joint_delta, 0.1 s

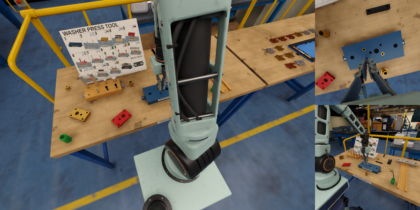R joints -15 17 -28 124 12 41 -20, 407 -65 93, 1 0 -100, -1 -100 0, 6. Torso joints 383. Base. Camera -15 111 625, 50 -18 -85, -34 -94 0

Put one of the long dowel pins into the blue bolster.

R498502501500501499502494 B500500500
